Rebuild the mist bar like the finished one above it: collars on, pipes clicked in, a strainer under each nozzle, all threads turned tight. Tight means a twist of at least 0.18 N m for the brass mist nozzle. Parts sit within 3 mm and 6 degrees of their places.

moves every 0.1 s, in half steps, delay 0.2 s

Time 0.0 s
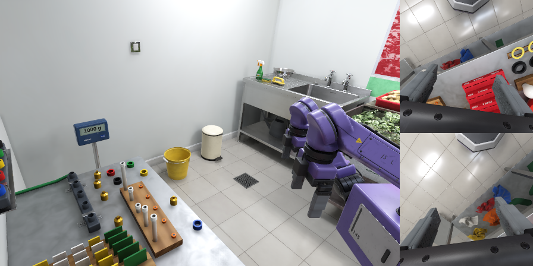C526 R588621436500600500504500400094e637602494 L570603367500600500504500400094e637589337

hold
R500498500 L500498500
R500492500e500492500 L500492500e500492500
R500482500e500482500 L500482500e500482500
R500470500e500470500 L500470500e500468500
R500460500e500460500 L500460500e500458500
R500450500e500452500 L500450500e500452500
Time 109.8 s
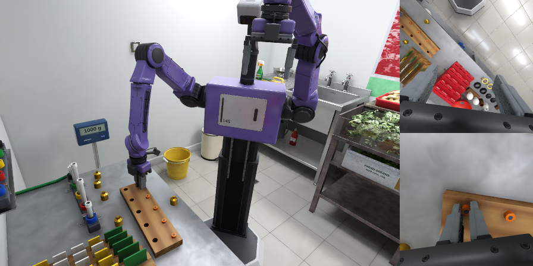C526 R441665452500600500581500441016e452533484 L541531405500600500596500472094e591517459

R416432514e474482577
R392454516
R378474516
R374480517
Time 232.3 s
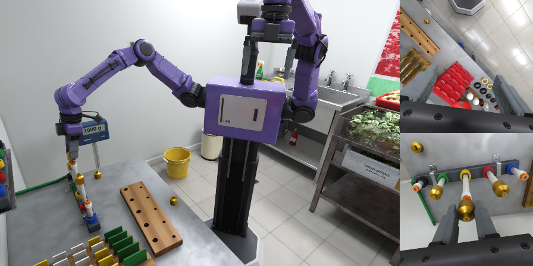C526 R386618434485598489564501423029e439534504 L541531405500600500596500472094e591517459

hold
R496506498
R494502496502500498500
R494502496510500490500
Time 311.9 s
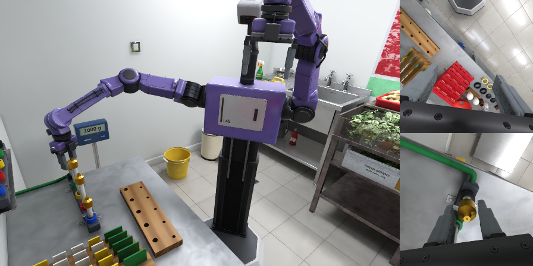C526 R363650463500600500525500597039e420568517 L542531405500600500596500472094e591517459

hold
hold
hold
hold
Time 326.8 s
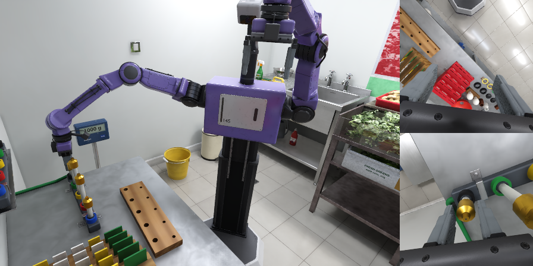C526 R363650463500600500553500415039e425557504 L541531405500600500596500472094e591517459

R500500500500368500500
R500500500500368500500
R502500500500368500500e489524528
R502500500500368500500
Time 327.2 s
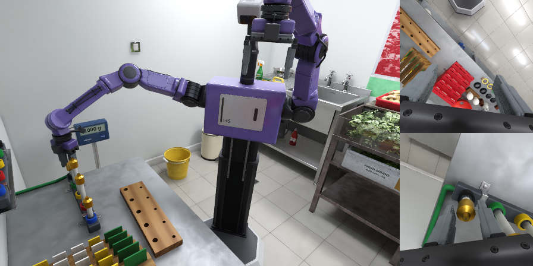C526 R363650463500600500598500478039e423560510 L541531405500600500596500472094e591517459

R500500500500368500500
R500500500500368500500
R500500502500368500500
R500498500500368500500
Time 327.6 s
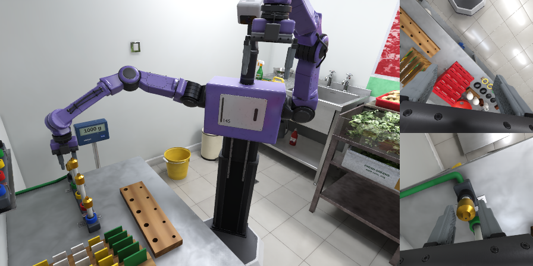C526 R363650463500600500584500554039e421564514 L541531405500600500596500472094e591517459

R500500500500368500500
R500500500500374500500e494526518
R500500502500412500500
R500500500498454500500
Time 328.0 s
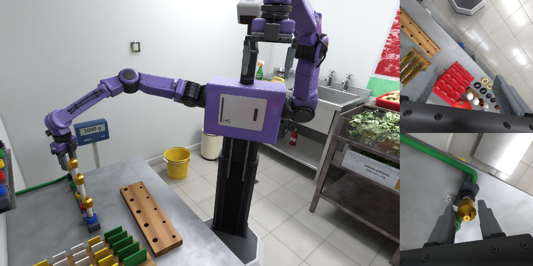C526 R363650463500600500520500598039e421568517 L541531405500600500596500472094e591517459

hold
hold
hold
R502498500500500500483
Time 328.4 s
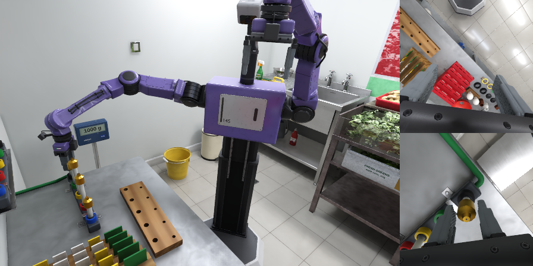C526 R363650463500600500491500600039e420570519 L541531405500600500596500472094e591517459

hold
hold
hold
R500500500500508500500
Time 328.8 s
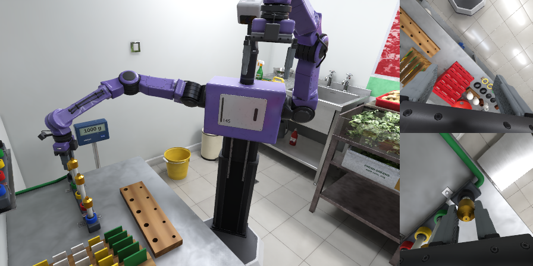C526 R363650463500600500491500600029e420570520 L541531405500600500596500472094e591517459

R500500500500544500490
R500500500502586500500
R502500500502618500500
R502500500502628500500
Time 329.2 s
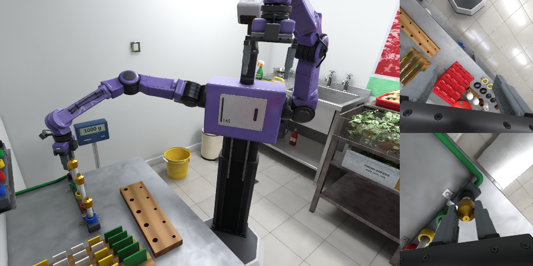C526 R363650463500600500504500600029e420570519 L542531405500600500596500472094e591517459

R502500500500630500500
R502500500500630500500
R502500500500632500500
R502500500502632498500
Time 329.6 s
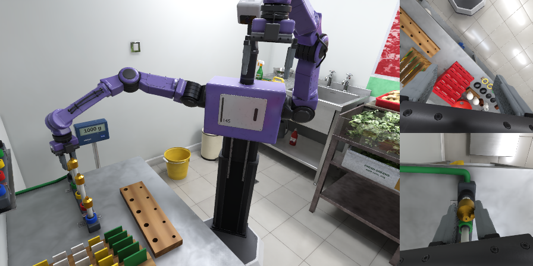C526 R363650463500600499571501570029e421566517 L541531405500600500596500472094e591517459

R502500500502632498500e508484476
R502500500500632498500
R502500500500632500500
R502500500500630498500
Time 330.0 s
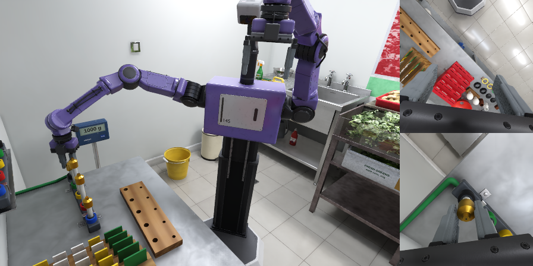C526 R363651463500600500600500499029e422562512 L541531405500600500596500472094e591517459

R502500500500630498500
R502500500500630498500
R502500500500632500500
R500500500500632500500
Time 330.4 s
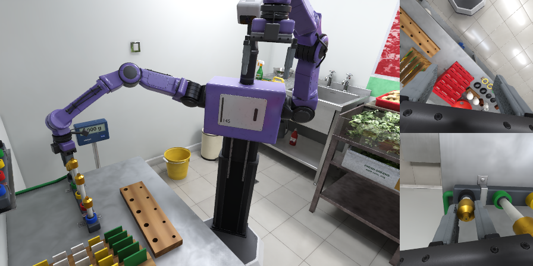C526 R363651463500600500570500429029e424559508 L541531405500600500596500472094e591517459

R500500500500632500500
R500500500500630500500e511492472
R500498500500630500500
R500498500500630500500
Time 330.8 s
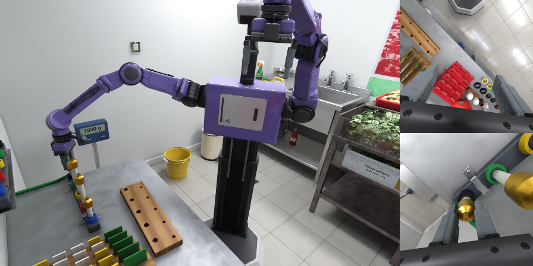C526 R363651463500600500499500400029e426556501 L541531405500600500596500472094e591517459

R500498500500632500500
R500498500500632500500
R500498500500632502500
R500498500500630502500
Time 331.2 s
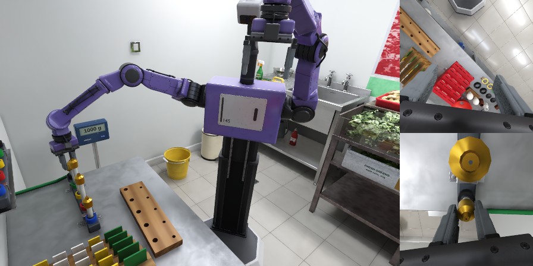C526 R363651463501600500429500430029e429555496 L541531405500600500596500472094e591517459

R500498500500630502500
R500498500500624500500
R500498500500588500500
R500498500502548502500
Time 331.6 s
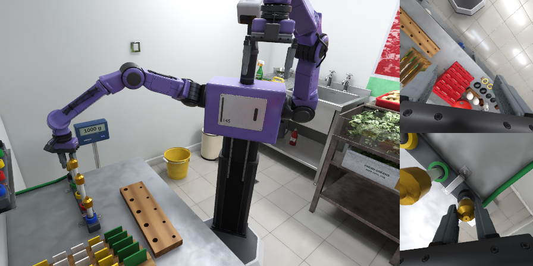C526 R363651463500600500400500500029e431555490 L541531405500600500596500472094e591517459

hold
hold
R500498500500502500500
hold
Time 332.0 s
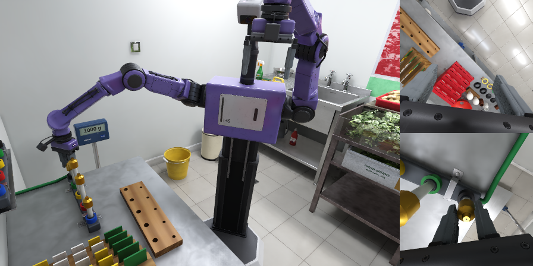C526 R363651463500600500404500529029e433555487 L541531405500600500596500472094e591517459

hold
R500498500500500500531
hold
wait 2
R500496502500498500500
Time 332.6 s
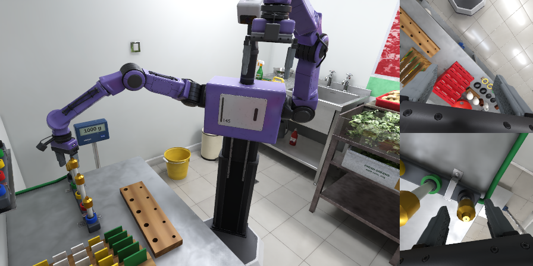C526 R363651463500600500404500529060e432555487 L541531405500600500596500472094e591517459

R502474502500486500500
R508448504500472500500
R520418508500460500500
R534402515500456500500
R551398525500456500500e545404543
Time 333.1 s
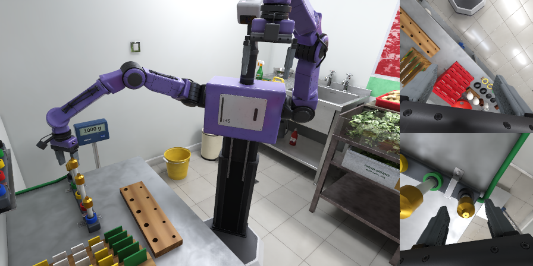C526 R363647463500600500403500522060e433553488 L541531405500600500596500472094e591517459

R565402533500456500500
R577412536500456500500
R581418540500456498500
R583422540502456498500e575422545
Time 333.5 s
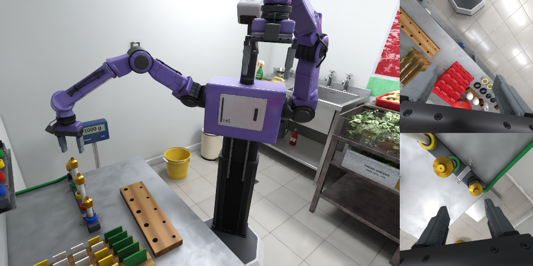C526 R370631466499600500400499496060e440537495 L542531405500600500596500472094e591517459

R581424540502456498500e585432528
R573432535502456498500e586444508
R561444529502458498500e576458498
R538464517502470498500e550476495
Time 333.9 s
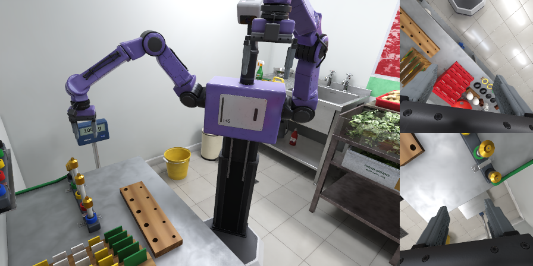C526 R384617473499600500405499470060e453523503 L541531405500600500596500472094e591517459

hold
R504498502
hold
R500502500500500500500
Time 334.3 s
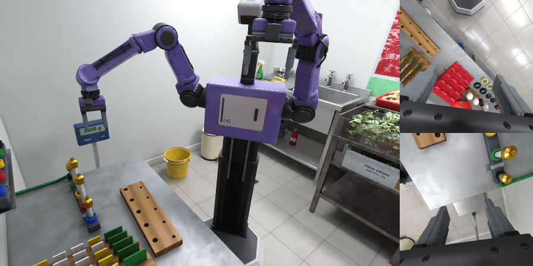C526 R392609477500600500412500452060e463517503 L542531405500600500596500472094e591517459

hold
hold
hold
hold
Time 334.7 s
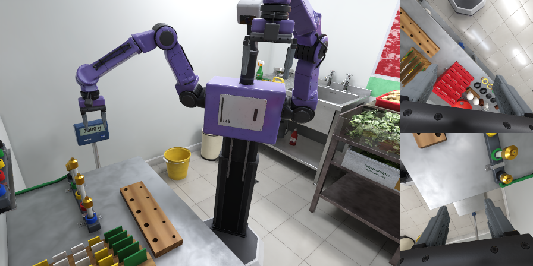C526 R392610477500600500412500452060e463517502 L541531405500600500596500472094e591517459

hold
hold
hold
hold
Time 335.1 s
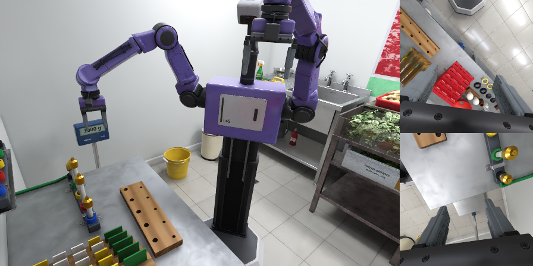C526 R392609477500600500412500452060e463517502 L541531405500600500596500472094e591517459

hold
hold
hold
hold
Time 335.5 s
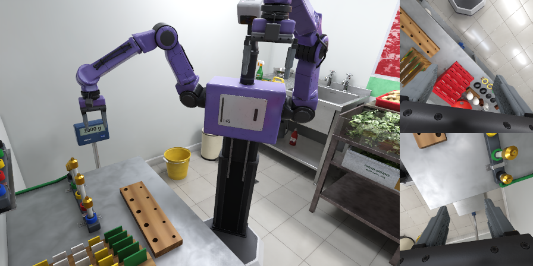C526 R392609477500600500412500452060e463517502 L542531405500600500596500472094e591517459

hold
hold
hold
hold
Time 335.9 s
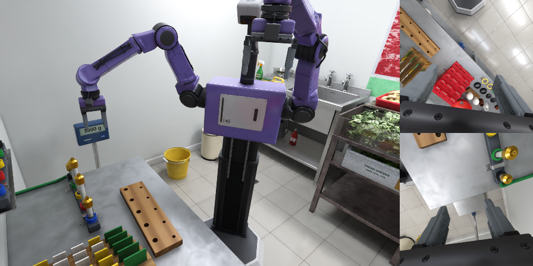C526 R392609477500600500412500452060e463517502 L541531405500600500596500472094e591517459

done
